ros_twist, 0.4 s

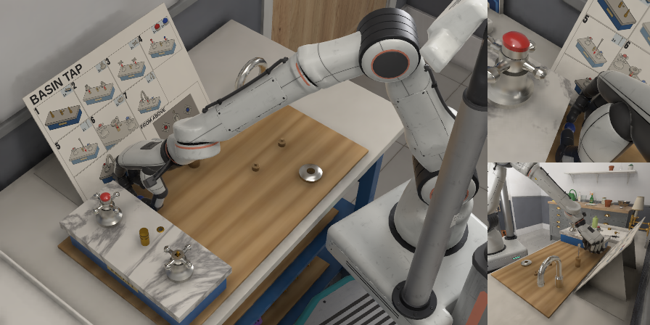R 472 483 19, -4 13 -99, 97 26 -1, 4, tips 24 48 154, 26 83 156, 9 63 90, -14 58 81, -31 59 73. Camera -523 920 1352, 54 -39 -75, -58 -82 1

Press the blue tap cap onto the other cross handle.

twist: {linear: {x: -0.004, y: 0.001, z: 0.101}, angular: {x: 0.00, y: 0.00, z: 0.02}}
gripper: {position: 0.000}
thumb: {thumb_x: 0.000, thumb_y: 0.000, thumb_z: 0.000}
index: {index_x: -0.001, index_y: -0.002, index_z: -0.001}
middle: {middle_x: 0.000, middle_y: 0.003, middle_z: -0.002}
ring: {ring_x: 0.001, ring_y: 0.007, ring_z: -0.003}
little: {little_x: 0.000, little_y: 0.000, little_z: 0.000}
